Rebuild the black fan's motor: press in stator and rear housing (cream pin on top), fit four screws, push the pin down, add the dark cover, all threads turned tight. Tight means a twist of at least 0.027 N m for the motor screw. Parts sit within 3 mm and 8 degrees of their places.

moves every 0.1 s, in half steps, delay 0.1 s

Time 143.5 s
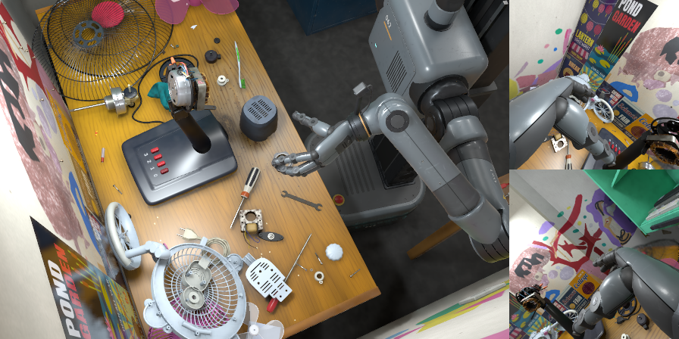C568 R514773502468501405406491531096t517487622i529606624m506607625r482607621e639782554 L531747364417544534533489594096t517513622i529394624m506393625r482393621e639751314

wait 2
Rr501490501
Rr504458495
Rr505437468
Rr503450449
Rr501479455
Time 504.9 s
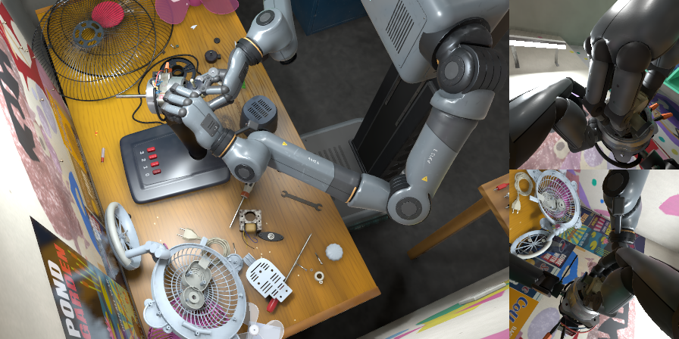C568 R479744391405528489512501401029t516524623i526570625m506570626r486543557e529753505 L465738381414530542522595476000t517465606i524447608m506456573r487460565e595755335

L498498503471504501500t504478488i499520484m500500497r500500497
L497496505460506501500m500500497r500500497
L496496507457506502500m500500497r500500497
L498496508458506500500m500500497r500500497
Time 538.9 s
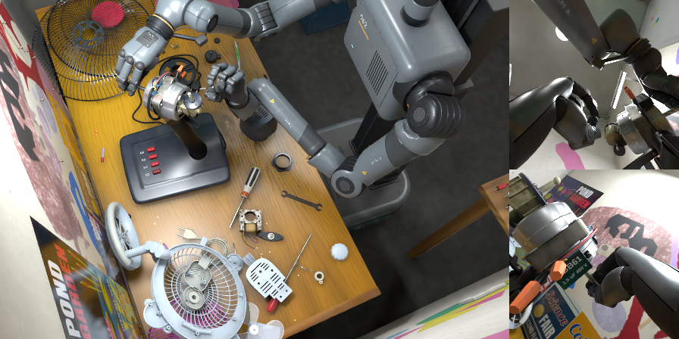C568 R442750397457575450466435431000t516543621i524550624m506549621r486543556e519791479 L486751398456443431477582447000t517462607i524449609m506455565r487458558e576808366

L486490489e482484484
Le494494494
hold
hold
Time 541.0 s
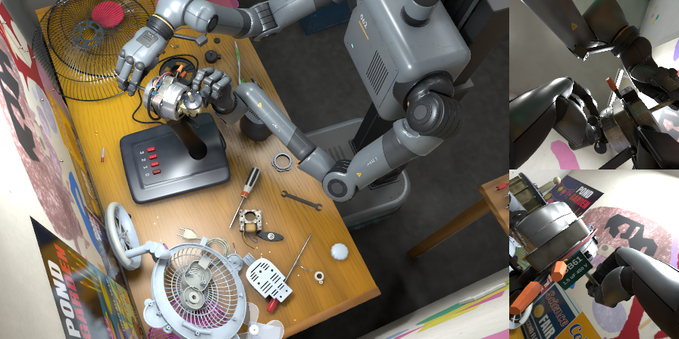C568 R442750397457575450466435431000t516543621i524550624m506549621r486543556e519791479 L479748393455442432475581448000t517462607i524449609m506455565r487458558e572804364

L493502500
L497500501
hold
hold
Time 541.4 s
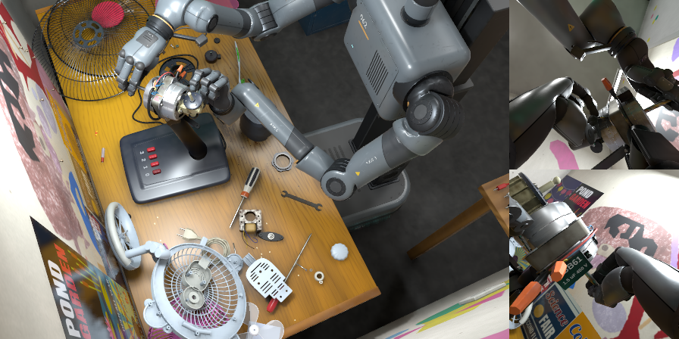C568 R442750397457575450466435431000t516543621i524550624m506549621r486543556e519791479 L478748393455442432475581448000t517462607i524449609m506455565r487458558e571804365

hold
L500502500
L497504501499500497500
hold
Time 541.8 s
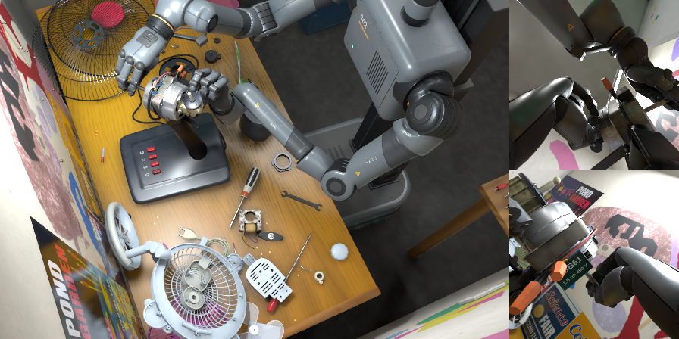C568 R442750397457575450466435431000t516543621i524550624m506549621r486543556e519791479 L477749393455443432476582447000t517462607i524449609m506455565r487458558e571804365

L497500501500500500500
L498502499503504507500
L498504499507510511500
L499506497510516518500
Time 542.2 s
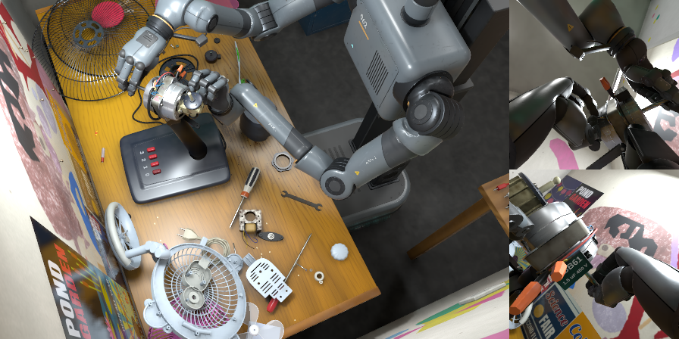C568 R442750397457575450466435431000t516543621i524550624m506549621r486543556e519791479 L477749393454443432471582450000t517462607i524449609m506455565r487458558e570803366

L500506496513520524500
L500506496515522525500
L500506496515520525500e473480514
L500506496513518522500
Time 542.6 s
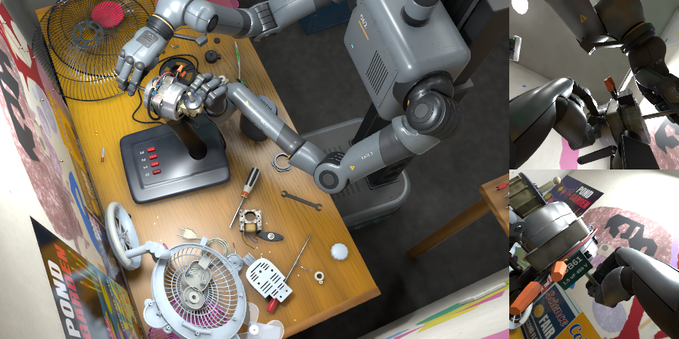C568 R442750397457575450466435431000t516543621i524550624m506549621r486543556e519791479 L476751392454442433450579465000t517462607i524449609m506455565r487458558e564799369

L499504497510514518500
L498502499505508510500
hold
hold
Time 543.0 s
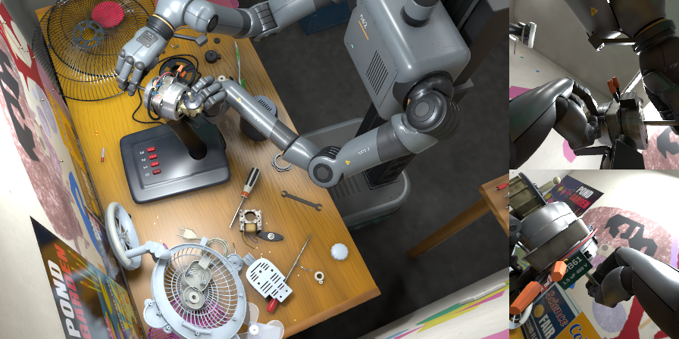C568 R442750397457575450466435431000t516543621i524550624m506549621r486543556e519791479 L476752391455441434441576472000t517462607i524449609m506455565r487458558e562798371

hold
L499500502t501498500
L495500504t501499500m500501501r500500501
L492500505i500502499m500501502r500501502
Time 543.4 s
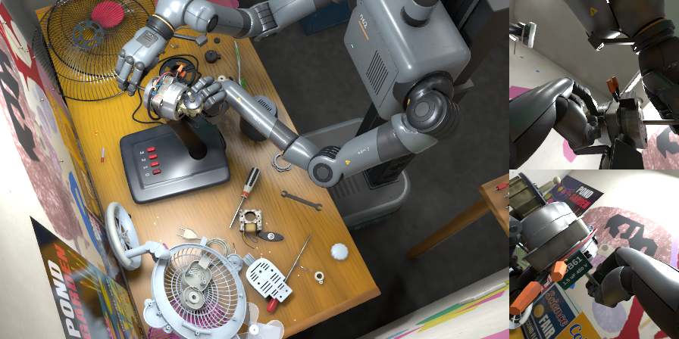C568 R442750397457575450466435431000t516543621i524550624m506549621r486543556e519791479 L475752391455441433441576472000t517462607i524449609m506455566r487458559e561797371

L492500505m500501503r500501503
L493500503m500500503
L496500502t500499500m500500503r500501502
L499500502t501500500i500501499r500501502
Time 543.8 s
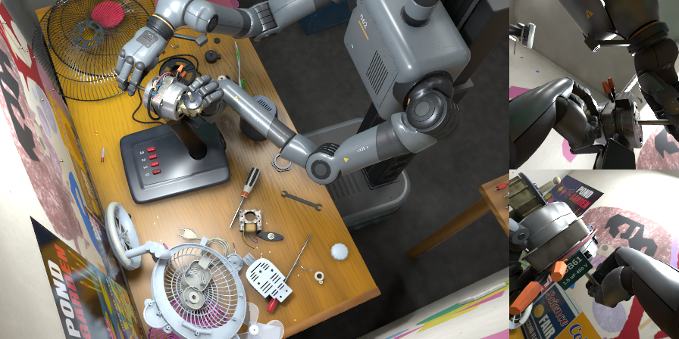C568 R442750397457575450466435431000t516543621i524550624m506549621r486543556e519791479 L474752392455441433441576472000t517462607i524449609m506456569r487459562e560796373

Lm500500502
Lt501500500r500500502
Lt499500500
Lt499500500m500500501
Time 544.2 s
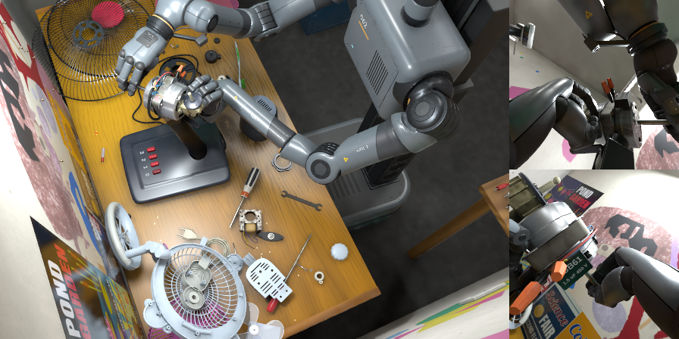C568 R442750397457575450466435431000t516543621i524550624m506549621r486543556e519791479 L474752392455441433441576472000t518462607i524449609m506456571r487460564e560796373

Lt501500500i500501500m500501500r500500499
Lt501500500i500499500m500500499
Lt500502500i500498500m500500499
Lt500503500i500497500
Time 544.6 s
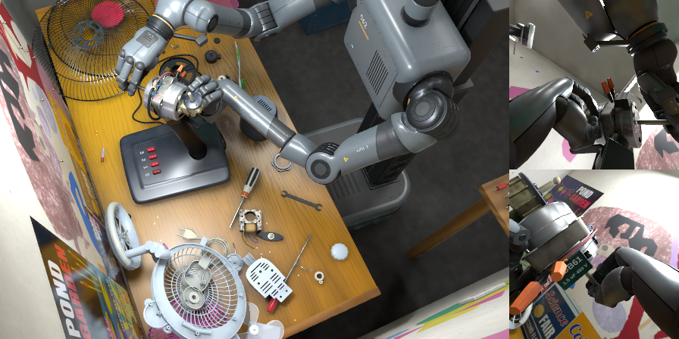C568 R442750397457575450466435431000t516543621i524550624m506549621r486543556e519791479 L474752392455441433441576472000t518463607i524448609m506456571r487460563e560796373

Lt500505500i501493500m500500501r500500501
Lt500505500i501492500m500500502r500500502
Lt500503500m500500503r500500503
hold
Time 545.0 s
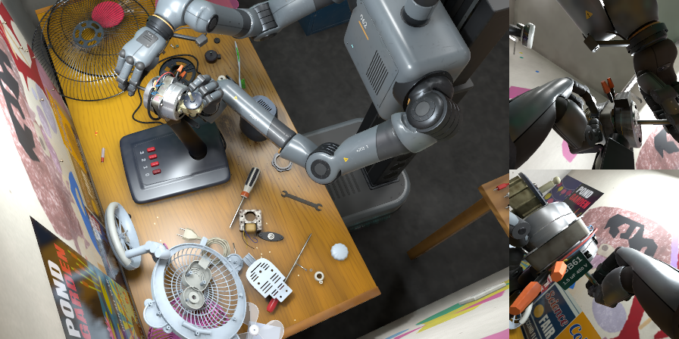C568 R442750397457575450466435431000t516543621i524550624m506549621r486543556e519791479 L474752392455441433441576472003t518468607i525440609m506456573r487460565e560796373

Lm500500502
Lr500500501
L502500504
L504502505
L505504508
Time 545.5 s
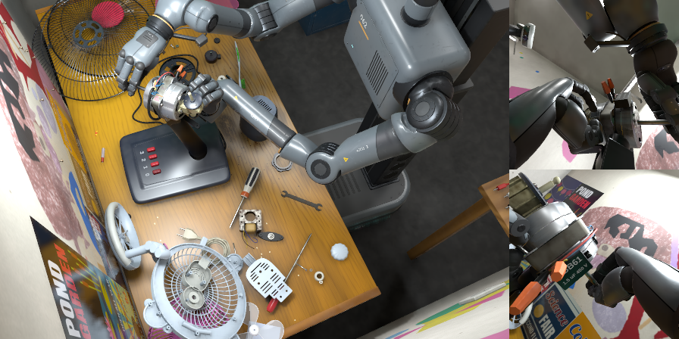C568 R442750397457575450466435431000t516543621i524550624m506549621r486543556e519791479 L474752393455441433441576472004t518469607i525439609m506456575r487460567e560796373

L506506509
L506508509
L506506509
L504504505
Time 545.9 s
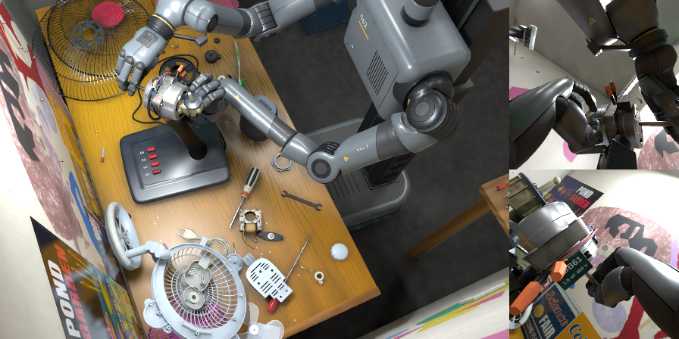C568 R442750397457575450466435431000t516543621i524550624m506549621r486543556e519791479 L475754394455441433441576472004t518469607i525439609m506456575r487460567e561797374

hold
hold
L502498501
L503498502t500497500i500503500
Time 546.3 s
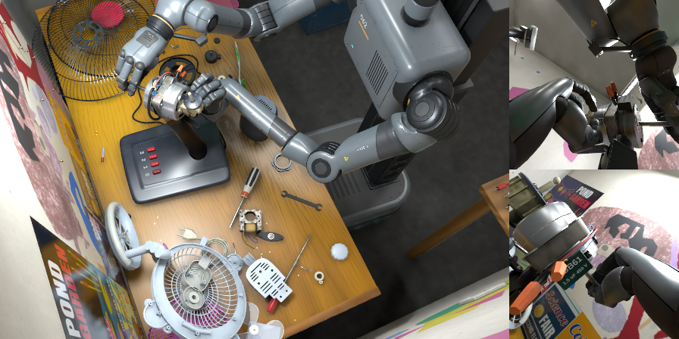C568 R442750397457575450466435431000t516543621i524550624m506549621r486543556e519791479 L475754394455441433441576472004t518469607i525439609m506456575r487460567e561797374

L512502500t500495500i500505500
L520506498499502502500i500505500
L524504491498502503500t500497500i500505500
L520500486497502505500t500497500i500505500
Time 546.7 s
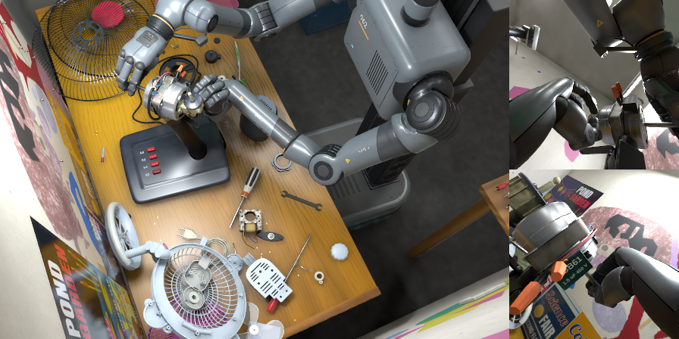C568 R442750397457575450466435431000t516543621i524550624m506549621r486543556e519791479 L479755394455440434440575472000t518464607i525445609m506456575r487460567e564799372

L510494487i500505500
L499492490t500497500
L494492494t500496500
L494492494t500496500
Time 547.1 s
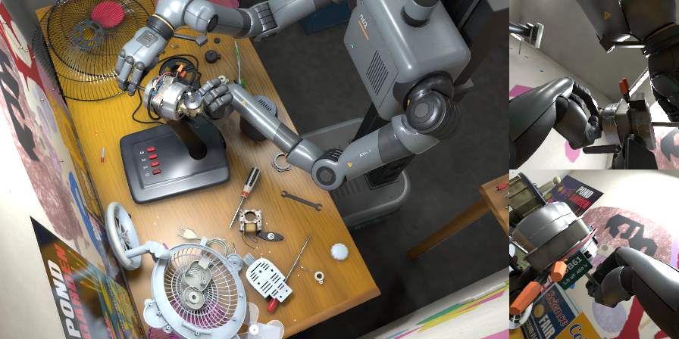C568 R442750397457575450466435431000t516543621i524550624m506549621r486543556e519791479 L479753391455439435439574472000t518461608i524449610m506456575r487460567e564799370

L493492496t500498499i500503498m500500499r500500499
L492494498m500500497r500500497
L496496500
Lm500500497r500500497
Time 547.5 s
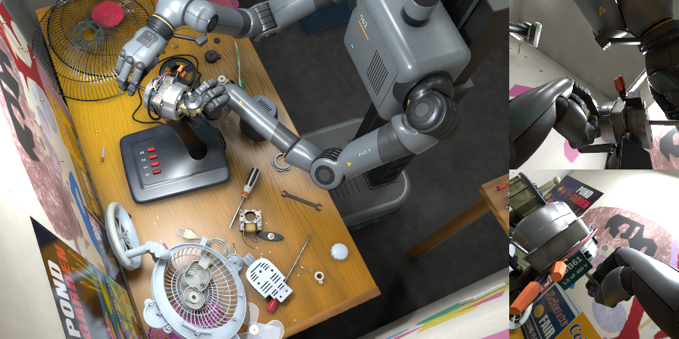C568 R442750397457575450466435431000t516543621i524550624m506549621r486543556e519791479 L478752390455439435439574472000t517461608i524449609m506456572r487460564e563799370

Lm500500497
Lr500499498
L499500502
hold
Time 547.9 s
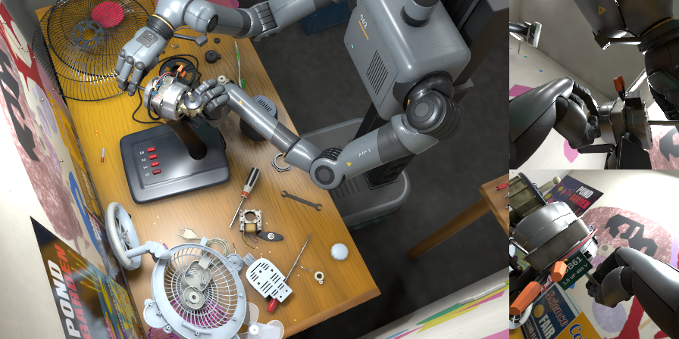C568 R442750397457575450466435431000t516543621i524550624m506549621r486543556e519791479 L478752390455439435439574472000t517461608i524450609m506456569r487459562e563798370

L496500502
L495498504
L495498504
L496498502
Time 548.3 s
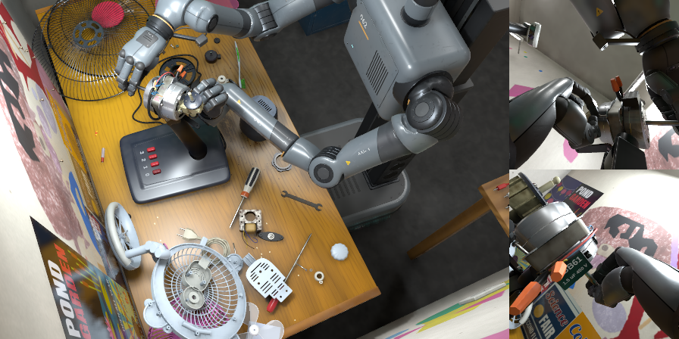C568 R442750397457575450466435431000t516543621i524550624m506549621r486543556e519791479 L477752391455439435439574472000t517461608i524450609m506456569r487459562e562798371

L496498502
L496496502
hold
L501496503
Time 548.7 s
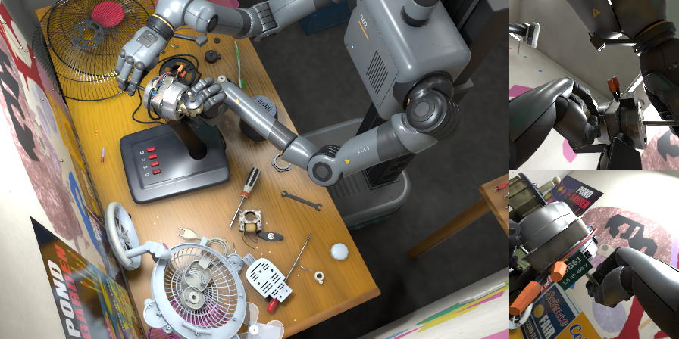C568 R442750397457575450466435431000t516543621i524550624m506549621r486543556e519791479 L476752391455439435439574472000t517461608i524450609m506456569r487459562e561797372

hold
L502498501
hold
hold
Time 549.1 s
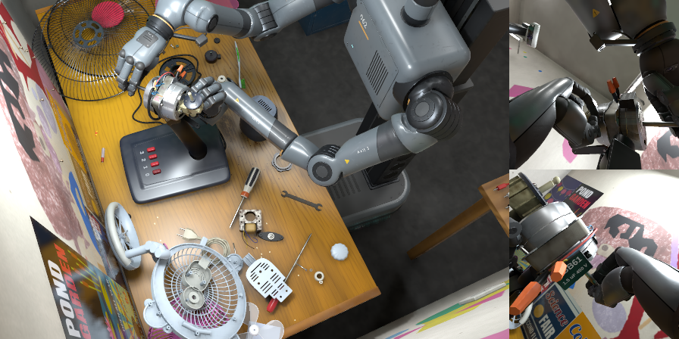C568 R442750397457575450466435431000t516543621i524550624m506549621r486543556e519791479 L476752391455439435439574472000t517461608i524450609m506456569r487459562e561797372

L499500502
L496500502
L495498504
L496498502
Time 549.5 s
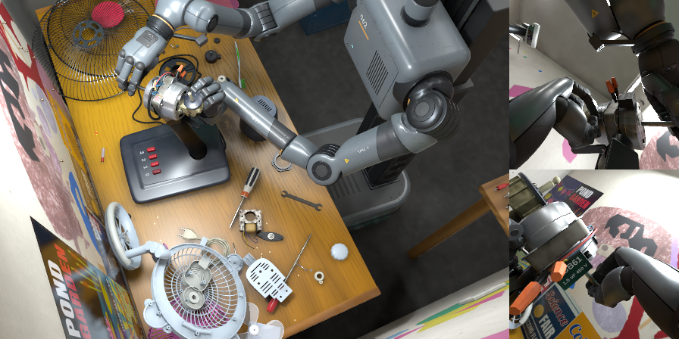C568 R442750397457575450466435431000t516543621i524550624m506549621r486543556e519791479 L475752392455439435439574472000t517461608i524450609m506456569r487459562e561797372

L496500502
L496500502
L499500502
Li500503498
